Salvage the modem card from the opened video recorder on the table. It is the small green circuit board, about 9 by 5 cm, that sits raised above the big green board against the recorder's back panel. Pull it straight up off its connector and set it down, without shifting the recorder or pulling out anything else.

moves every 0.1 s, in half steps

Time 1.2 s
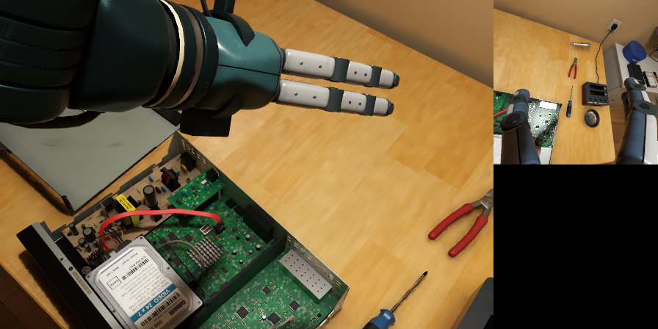C553 R512569322567558545572460443106t500437622i510562623m490562623e419523303

R501500497t500501500i500499500m500499500
R495510503501500502500t500509500i500491500m500491500
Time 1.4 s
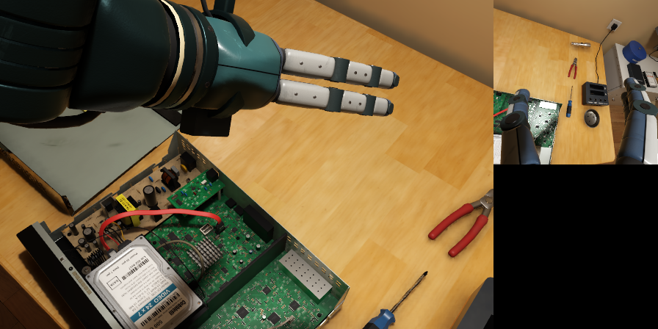C553 R512569322567558545572460444106t500437622i510562623m490562623e419523303

R488524514500502504500t500512500i500488500m500488500
R480544528501504509500t500511500i500489500m500489500
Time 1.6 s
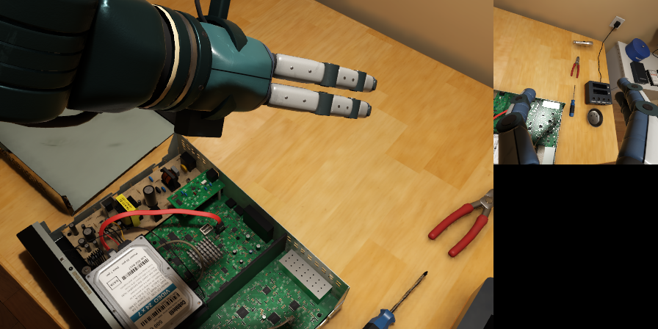C553 R510573325567560545573462443092t500446623i510553624m490553624e418523304

R471562541502504511500t500509499i500490499m500490499
R467572545503506512500t500507499i500489499m500489499
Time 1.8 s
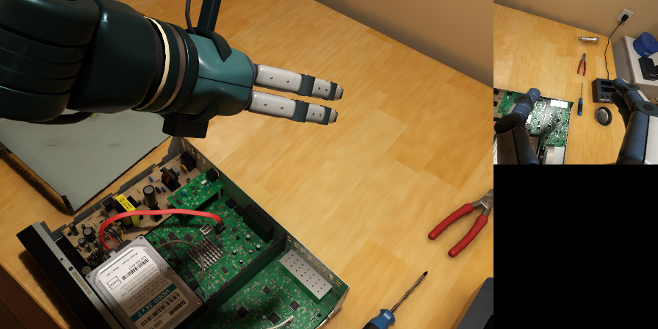C553 R507581330565562544573466441082t500451622i510547623m490547623e417524305

R467576545502506515500t500506500i500489500m500489500
R469576546502506515500t500506500i500488500m500488500
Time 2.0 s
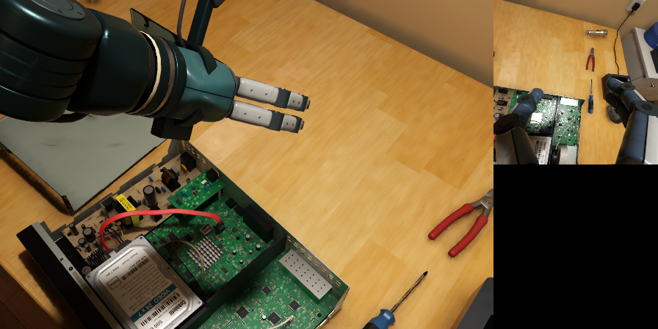C553 R503589336562566543574470439072t500454622i510541623m490541623e417525306

R468576544501506513500t500507500i500495500m500495500
R467576545501506513500t500507500i500495500m500495500
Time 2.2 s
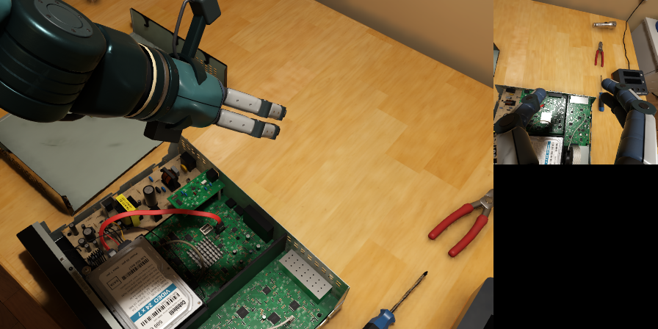C553 R499598341560569542574474437063t500458622i510536623m490536623e418527308

R468576544501506513500t500508500
R469578542503506512500t500501500i500495500m500495500
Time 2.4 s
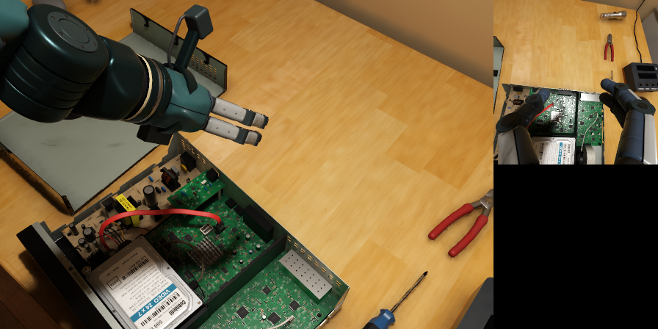C553 R496607346557571541573479435058t500462622i510535623m490535623e420530311

R469578542504506514500t500509500i500488499m500488499
R471578541501506513500t500502500i500499500m500499500
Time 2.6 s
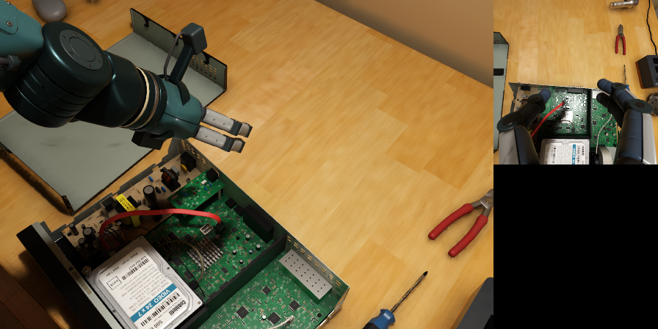C553 R492616351554574540573483433050t500465622i510529623m490529623e421535313

R471578541501506513500t500507500i500497500m500497500
R471580538503506512500t500499499i500505500m500505500
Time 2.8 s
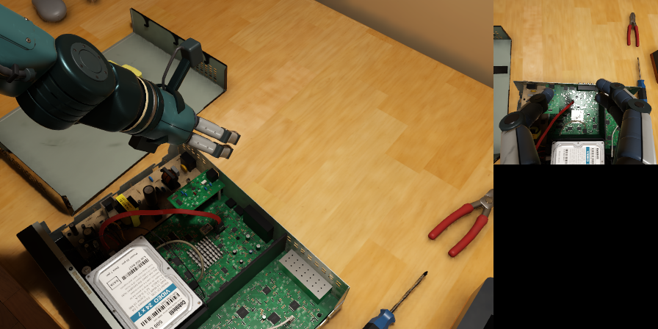C553 R489625356551576539572487432048t500467622i510530623m490530623e422540316

R473582537503506512500t500499500
R476584533501506513500
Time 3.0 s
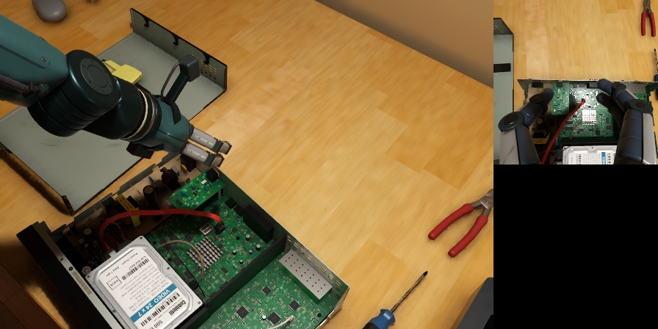C553 R486635360548579539571491430051t500466622i510532623m490532623e423547319

R479586531501504513500
R484580524503504512500
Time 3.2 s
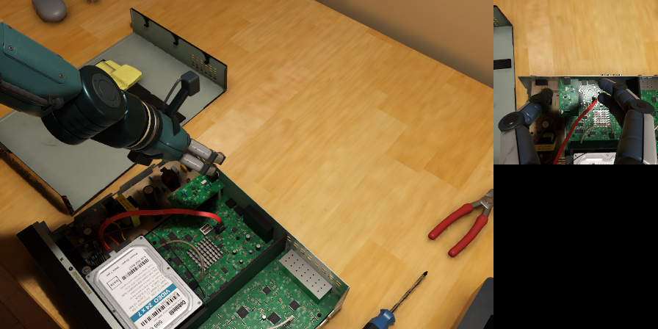C553 R483645364544581538570495429053t500465622i510533623m490533623e425554323

R489566516503504510500
R493550509502504508500
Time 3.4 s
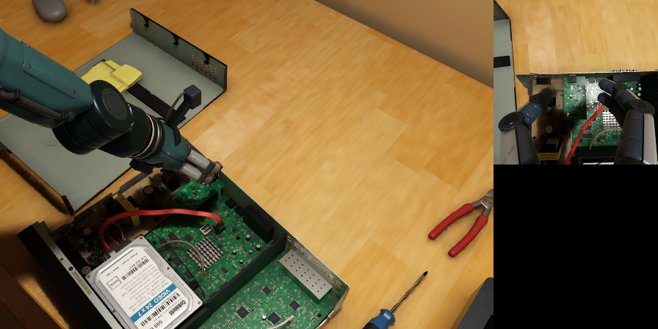C553 R482652365542582538569498428053t500465622i510533623m490533623e426560325

R497536502501502506500
R499520498
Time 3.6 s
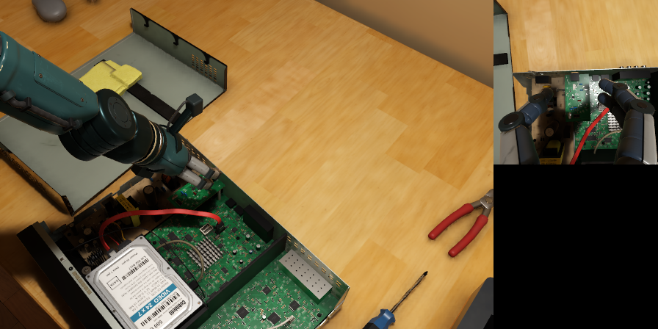C553 R482655366541583538568500427053t500465622i510533623m490533623e427563326

R501506497
hold
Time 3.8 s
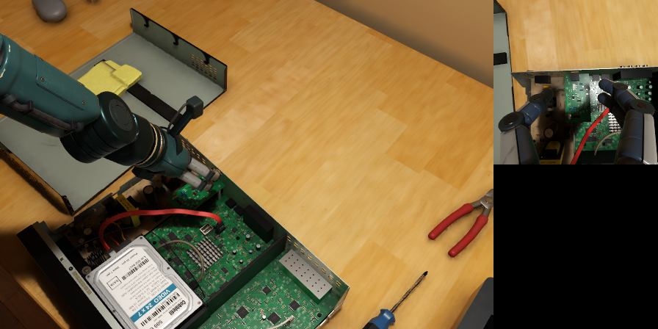C553 R482656366541583538568500427053t500465622i510533623m490533623e427564326

hold
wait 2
R501498495
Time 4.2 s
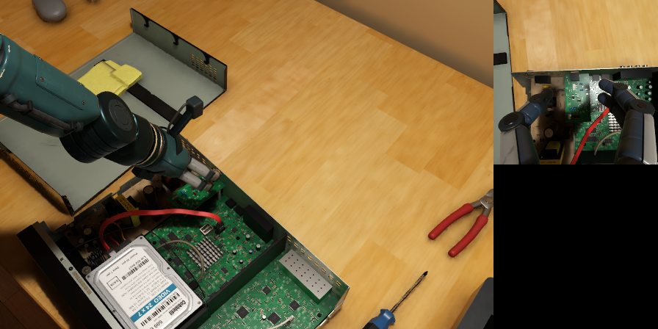C553 R482656366541583538568500427053t500465622i510533623m490533623e427564326

hold
hold
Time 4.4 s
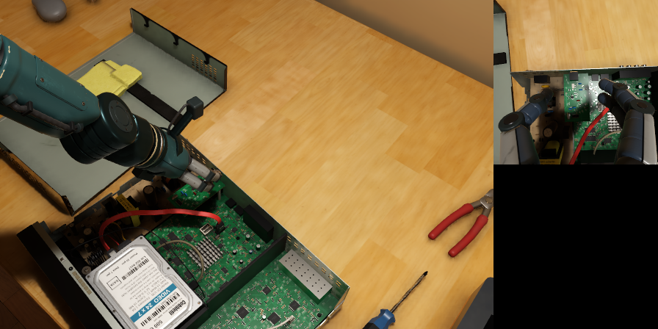C553 R482656365541583538568500427053t500465622i510533623m490533623e428564325

R501500497
R502510499498500501500
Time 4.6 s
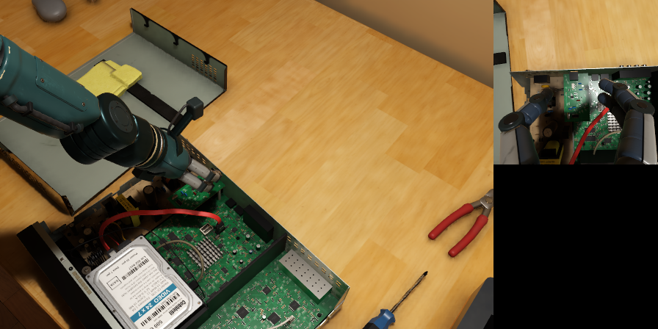C553 R482656365541583538568500427053t500465622i510533623m490533623e428564325

R501522502498502504500
R501534502496502505500
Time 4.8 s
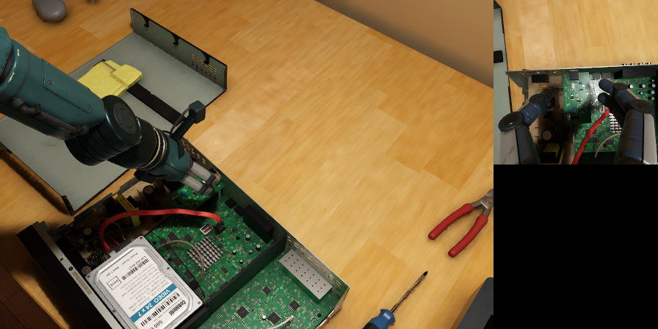C553 R482659366540584537568500427053t500465622i510533623m490533623e429566327

R500542500494500506500
R502544499496500505500
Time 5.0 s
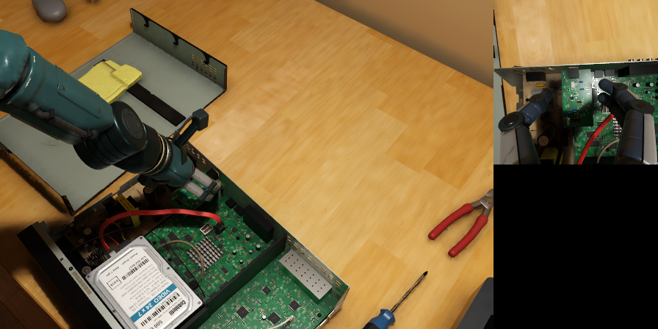C553 R482664366538586535568500427053t500465622i510533623m490533623e431569328

R501544497498500504500
R499536498
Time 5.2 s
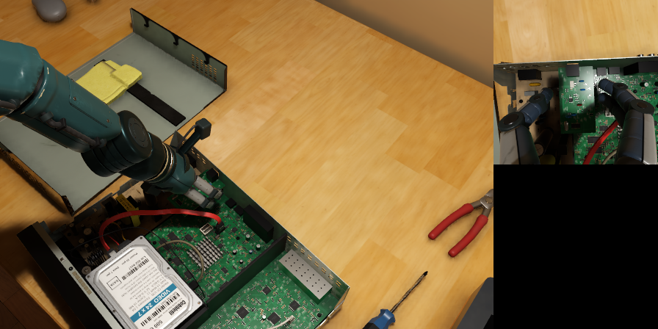C553 R482669366537587534568500427053t500465622i510533623m490533623e432573329

R499526498
R501518497
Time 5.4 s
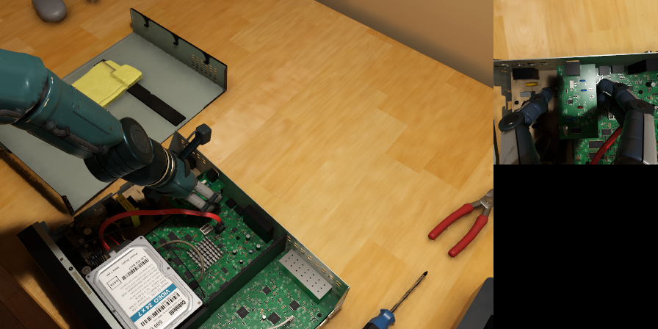C553 R482672366537587534568500427053t500465622i510533623m490533623e432576330

R501514497
R501510497
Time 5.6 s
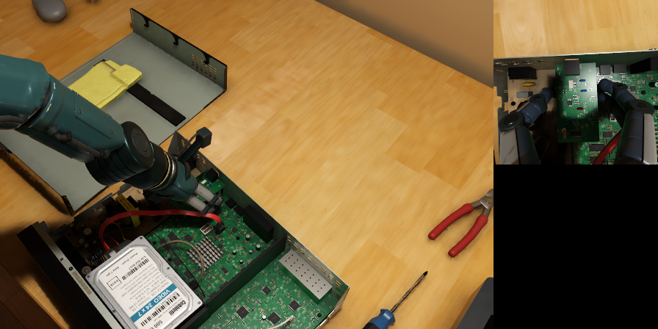C553 R482674366537587534568500427053t500465622i510533623m490533623e432578330

R501504497
hold
R499500498
hold
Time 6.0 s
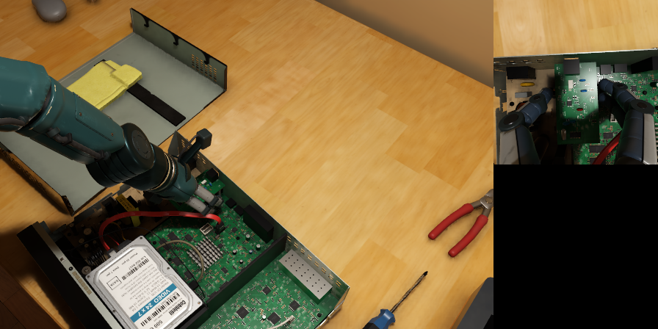C553 R482674366537587534568500427053t500465622i510533623m490533623e432578330

hold
Rt500504500i500496501m500496501
Rt500505500i500495501m500495501
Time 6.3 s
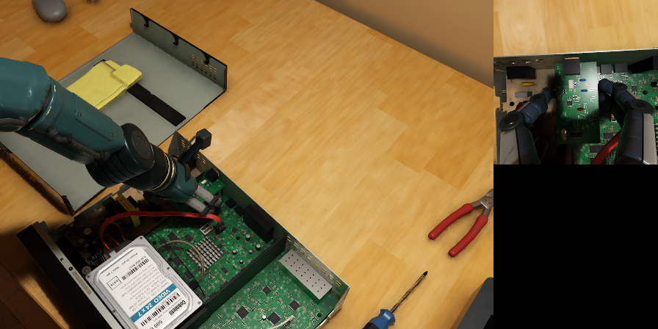C553 R482674366537587534568500427050t500467622i510532623m490532623e432578330

Rt500505500i500495500m500495500
Rt500505500i500495500m500495500
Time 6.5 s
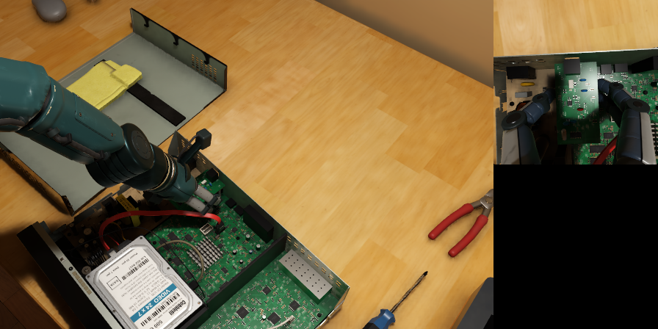C553 R482674366537587534568500427044t500470622i510529623m490529623e432578330

Rt500505500i500495500m500495500
Rt500505500i500498500m500495500
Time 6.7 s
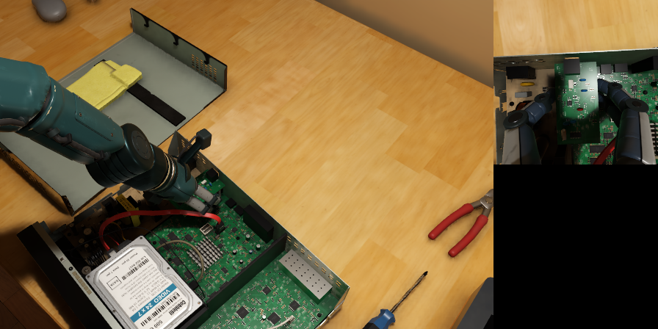C553 R482674366537587534568500427039t500473622i510527624m490526623e432578329

Rt500506500i500500499m500495500
Rt500506500i500501500m500495500
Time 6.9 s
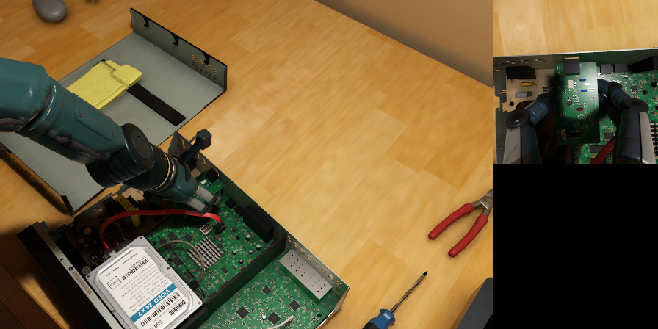C553 R482674366537587534568500427036t500475623i510528623m490524623e432578329

Rt500501500m500495500
Rm500494500
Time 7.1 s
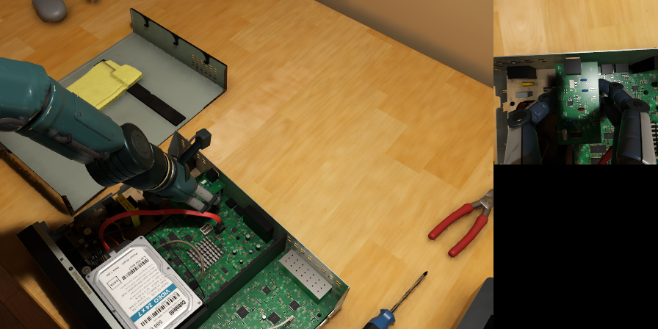C553 R482674366537587534568500427034t500476623i510529624m490521623e432578330

R502498496m500495500
Rm500494500
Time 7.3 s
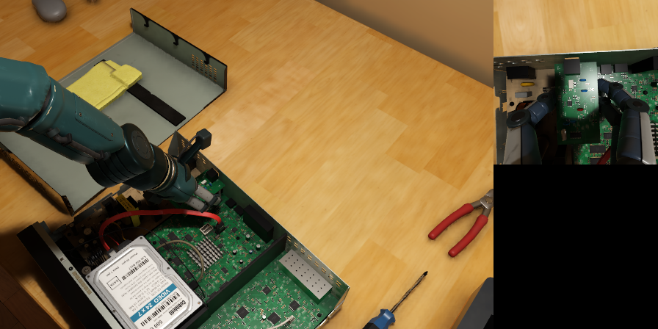C553 R482674366537587534568500427034t500475623i510529624m490517623e432578329

Rm500494500
Rt500502499i500499499m500499499
Rt500506498i500496499m500497498
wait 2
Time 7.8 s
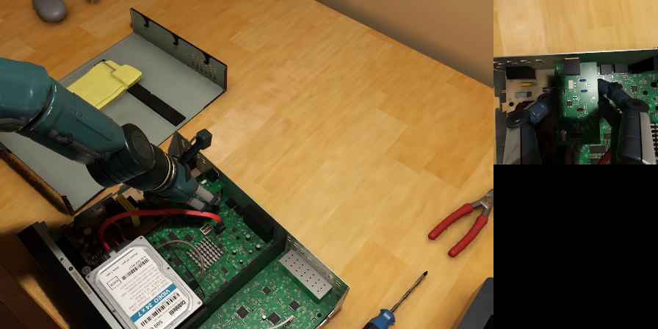C553 R482674366537587534568500427032t500475622i510527623m490516623e432579330

Rm500498500
hold
hold
Rt500501500i500498500m500498500
hold
hold
Rt500502500m500498500
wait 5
R499492498
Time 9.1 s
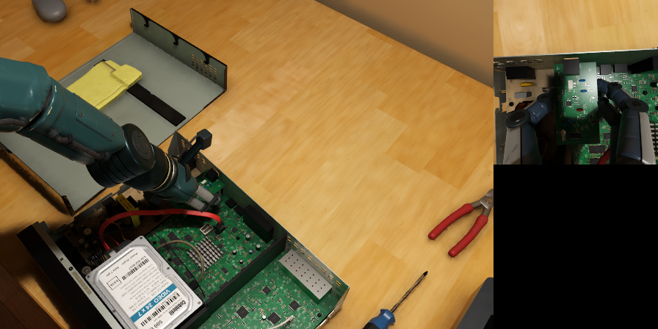C553 R482674366537587534568500427032t500475622i510527623m490516623e432579329

R499486498t500502500
R501482497i500496500m500496499
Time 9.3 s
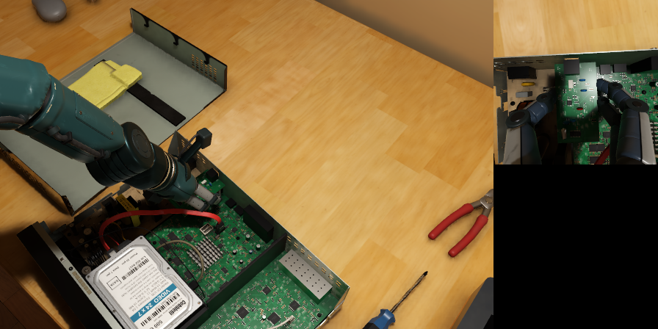C553 R482673366537587534568500427034t500474623i510528624m490517624e432578329

R501476497t500502500i500494499
Rm500497499
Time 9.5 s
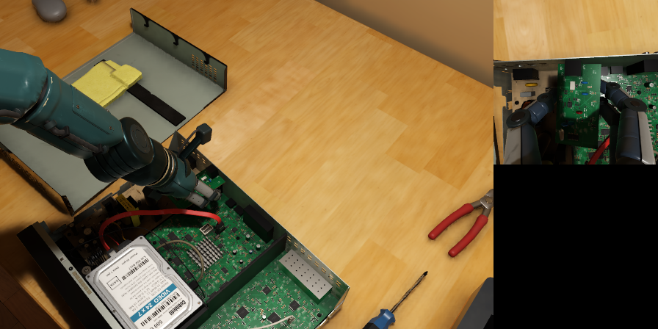C553 R482671366537586534568500427030t500475623i510525623m490514623e432575329

R499496498i500499499
Ri500502500
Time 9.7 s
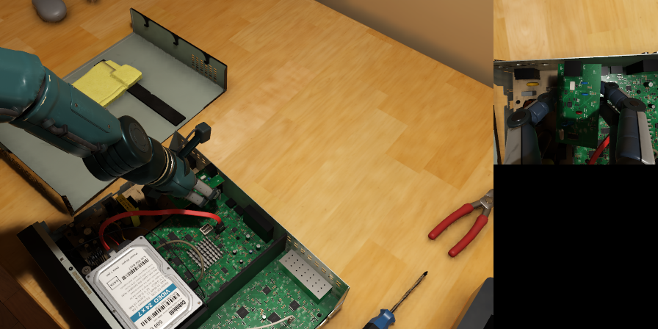C553 R482671366537586534568500427029t500475623i510524623m490514623e432575329

hold
hold
